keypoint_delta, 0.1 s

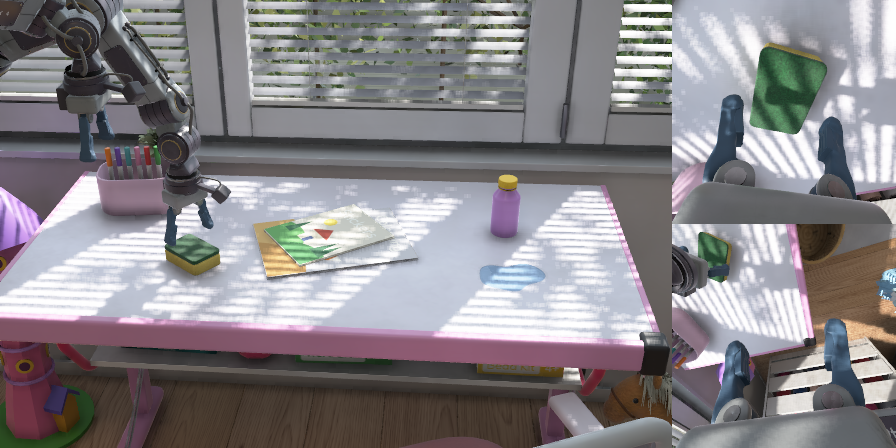R -391 550 1271, 0 100 0, -10 0 -99, 72. L -292 795 1420, 0 100 0, -69 0 -72, 72. Base. Camera 863, -1 48 87, 100 2 0

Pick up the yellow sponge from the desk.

L501533500500500500500500500
